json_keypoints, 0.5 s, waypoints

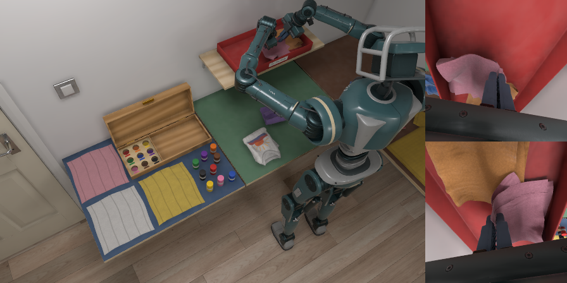R 621 46 407, 25 37 -90, -94 -15 -32, 4. L 606 132 406, 33 -27 -90, 94 14 30, 2. Base. Camera -501 871 1570, 50 -21 -84, -37 -93 2
{"right": {"points": [591.0, 2.1, 514.3, 631.9, 48.1, 410.6, 609.5, 44.6, 402.9]}, "left": {"points": [566.7, 164.8, 514.2, 616.4, 133.8, 408.9, 595.8, 130.6, 402.4]}, "base": [0.0, 0.0, 0.000]}

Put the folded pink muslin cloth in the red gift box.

{"right": {"points": [598.2, 3.4, 509.4, 642.4, 49.8, 407.2, 618.3, 46.0, 398.3]}, "left": {"points": [573.4, 165.8, 508.2, 624.7, 134.6, 403.8, 606.0, 131.7, 397.4]}, "base": [0.1, -0.1, 0.000]}
